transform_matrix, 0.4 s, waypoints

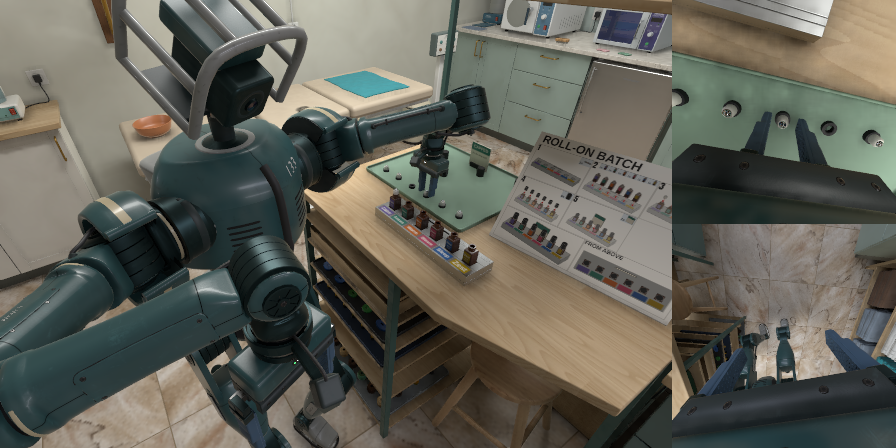R 366 -199 232, 0 0 -100, 0 -100 0, 110. L 116 628 30, -1 -1 -100, -95 32 0, 35. Base. Camera 580 -348 685, -53 60 -60, 77 64 -4
right matrix: 1.000 0.000 0.000 0.366 0.000 -1.000 0.001 -0.199 0.000 -0.001 -1.000 0.232; gripper: 0.110
left matrix: -0.319 -0.948 -0.006 0.116 -0.948 0.319 -0.010 0.628 0.011 0.002 -1.000 0.030; gripper: 0.035
base: 0.000 0.000 0.000

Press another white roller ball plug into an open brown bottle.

right matrix: 1.000 0.000 -0.001 0.366 0.000 -1.000 0.000 -0.199 -0.001 0.000 -1.000 0.232
left matrix: -0.319 -0.948 -0.005 0.116 -0.948 0.319 -0.010 0.628 0.011 0.002 -1.000 0.030; gripper: 0.000
